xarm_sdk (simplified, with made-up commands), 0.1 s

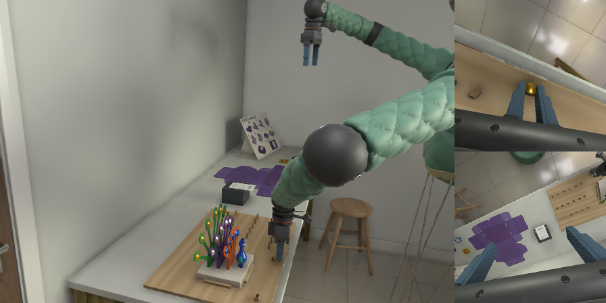R 633 -107 663, 0 0 -100, 0 100 0, 110. L 546 345 40, 0 0 -100, -38 93 0, 16. Camera 198 1366 688, 46 -84 -26, -87 -49 3
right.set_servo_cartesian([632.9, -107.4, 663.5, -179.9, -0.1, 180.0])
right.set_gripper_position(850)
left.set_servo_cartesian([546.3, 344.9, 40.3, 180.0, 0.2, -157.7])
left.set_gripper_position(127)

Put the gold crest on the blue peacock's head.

right.set_servo_cartesian([633.0, -107.5, 663.3, -180.0, -0.1, 180.0])
left.set_servo_cartesian([547.0, 345.5, 54.4, 180.0, 0.3, -157.7])
left.set_gripper_position(0)
